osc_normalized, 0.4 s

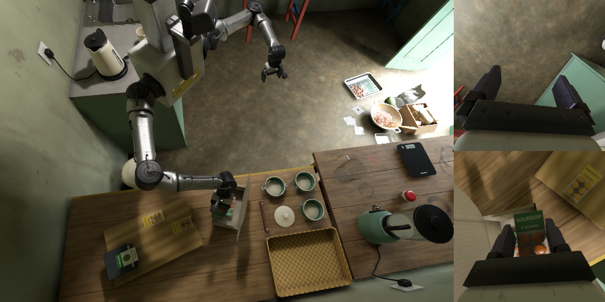R 607 -389 135, 21 -60 -77, -94 -34 0, 55. L 374 424 167, 6 -1 -100, -53 -85 -3, 94. Base. Camera 679 -490 1192, -20 32 -93, 80 60 4

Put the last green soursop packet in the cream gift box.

[0.067, 0.223, -0.051, -0.013, -0.003, 0.131, -0.13, 0.000, 0.000, 0.000, 0.000, 0.000, 0.000, -1.00, 0.000, 0.000, 0.000]
